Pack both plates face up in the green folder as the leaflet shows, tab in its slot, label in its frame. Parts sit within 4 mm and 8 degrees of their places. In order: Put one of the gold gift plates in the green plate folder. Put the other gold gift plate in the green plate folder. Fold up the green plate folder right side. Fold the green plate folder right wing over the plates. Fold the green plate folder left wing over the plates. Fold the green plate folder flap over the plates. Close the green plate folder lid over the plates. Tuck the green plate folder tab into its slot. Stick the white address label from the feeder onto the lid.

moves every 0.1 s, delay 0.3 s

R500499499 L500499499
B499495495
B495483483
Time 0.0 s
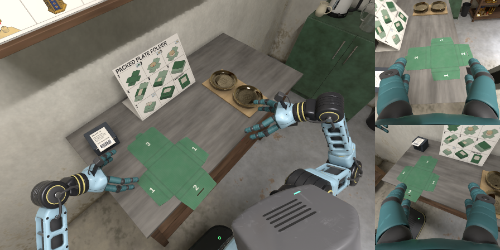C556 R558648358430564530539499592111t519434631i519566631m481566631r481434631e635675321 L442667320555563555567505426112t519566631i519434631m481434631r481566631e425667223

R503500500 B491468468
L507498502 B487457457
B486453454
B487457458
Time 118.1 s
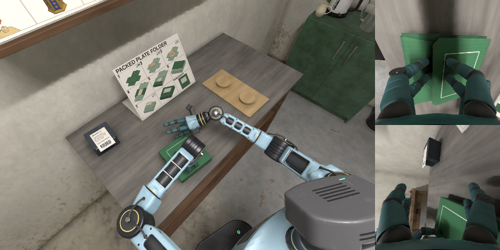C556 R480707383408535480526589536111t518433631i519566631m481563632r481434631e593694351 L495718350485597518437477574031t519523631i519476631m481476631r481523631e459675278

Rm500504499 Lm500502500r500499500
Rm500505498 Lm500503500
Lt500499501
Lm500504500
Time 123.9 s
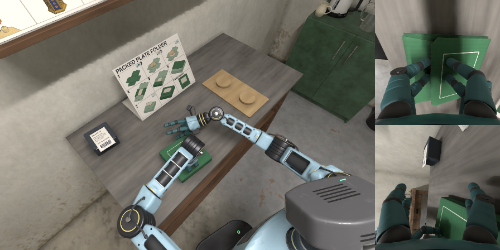C556 R480707382408535480526590536111t518433631i519566631m481567631r481434631e594694351 L495718349486598516436479574028t519524631i519480630m481478631r481523631e459674279

Lt500498499m500503499r500497499
Li500499500r500498500
R500502500 L500504499499500499500t500499500m500502500r500499500
R500502501m500510495 L500504498500500500500t500498500i500501500m500504499r500497500
L501503498501500501500t500496499i500504499m500506498r500495499
R500502501 L501503498502500502500m500507498r500494499
Rm500509496 L501503498502500502500m500506498
R500501500m500508496 L501502498502500502500t500497500i500502499m500505499
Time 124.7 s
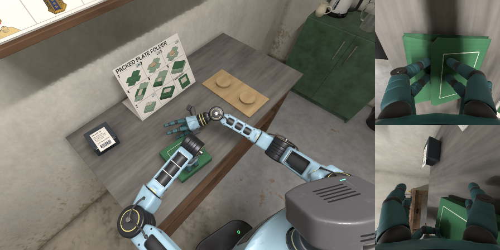C556 R480707382408535480526590536111t518433631i519566631m481567631r481434631e594694351 L495718349487598516437479574029t519524631i519479631m481478631r481524631e459674279

Rm500507497 L500502499502499502500
Rm500506497 L500501499502499502500i500501500m500504499r500496499
R501501500m500505498 Lt500499500i500499500m500503499r500498500
Rm500504498 L500501499m500502500r500499500
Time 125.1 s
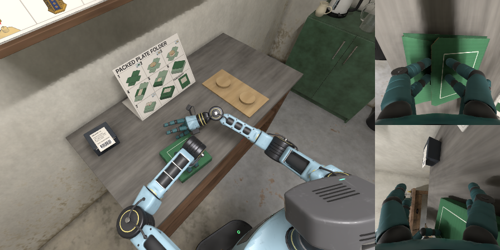C556 R480707383408535480526590536111t518433631i519566631m481569630r481434631e594694351 L495718349484597519437475574025t519523630i519481630m481479631r481523631e459675278

Rm500503499 Lt500500501i500498500m500501500
Rm500502499 Lt500501500r500500501
Rm500501499 Li500498501m500501500
Lr500501500
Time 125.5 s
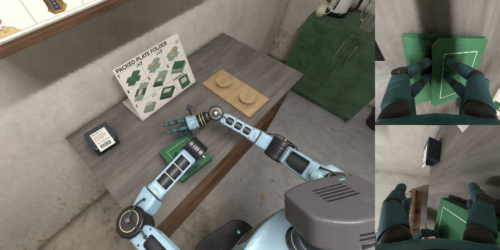C556 R480707383408535480526590536111t518433631i519566631m481570630r481434631e593694351 L495718349482596521437472573026t519523631i519481630m481480631r481522630e458675278

Rm500501499
Rm500501499 L500502499t500503500i500495500m500494500r500505500
Li500494500m500492500r500506500
Rm500501500 L500502499i500492500m500492500r500504500
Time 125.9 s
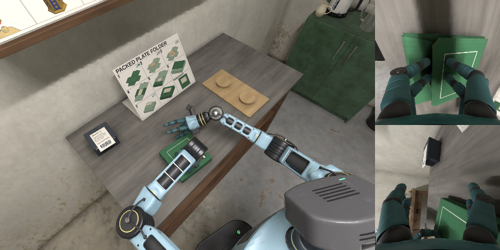C556 R480707383408535480526590536111t518433631i519566631m481568630r481434631e593694351 L495718349482596521437472573029t519524631i519479631m481479631r481522631e458675278

Li500492501m500492501
Rm500501500 Li500492501m500492501
hold
L501503498i500493502m500493502
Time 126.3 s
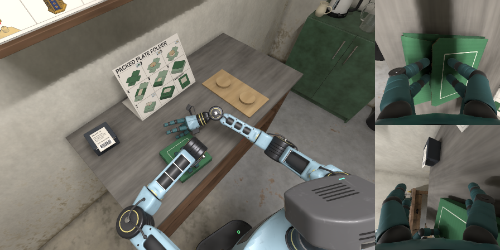C556 R480707383408535480526590536111t518433631i519566631m481567630r481434631e593694351 L495718349482596521437473573033t519526631i519477630m481477630r481527631e458675278

Rm500500499
Rm500499500 Li500493502
Lm500494502
hold
